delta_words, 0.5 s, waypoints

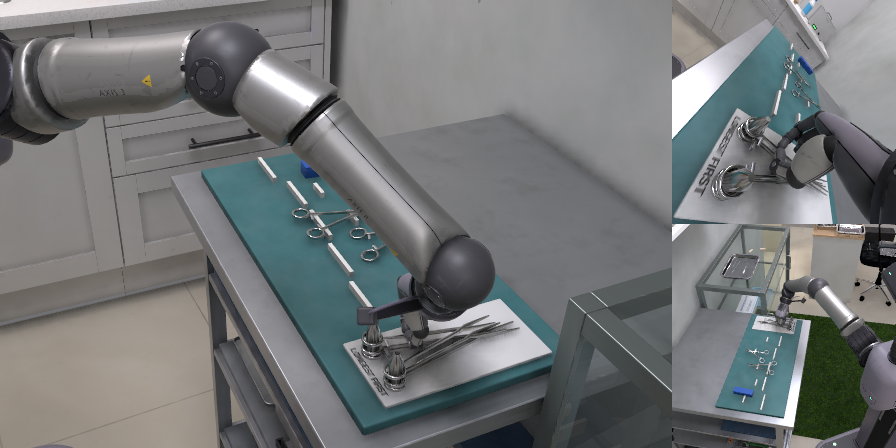R 105 622 707, -1 100 5, -10 -5 99, 0, tips 14 32 91, 16 44 93, 6 38 53, -9 36 47. Base. Camera 664, 2 55 83, 100 -3 0

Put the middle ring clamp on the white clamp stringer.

R down 7 away 1 tipaway 1 open 2t500496500i499504500m500500500r500500500 B500500500
